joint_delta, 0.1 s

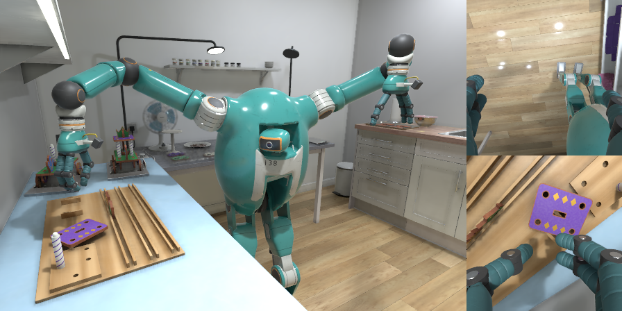R joints 68 132 -83 97 117 -72 5, 216 -660 155, 2 -3 -100, 89 -46 3, 25, tips 0 -21 145, 12 20 146, -12 21 146. L joints 138 99 -99 121 -57 100 -41, 316 313 299, 0 0 -100, 0 -100 0, 126, tips 0 75 145, 12 -74 147, -12 -74 147. Torso joints 477. Base. Camera 1019 -487 414, -92 31 -25, 32 95 0

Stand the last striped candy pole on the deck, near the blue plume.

R497491505494499499519501t500499500i500500500m500500500 B500500500
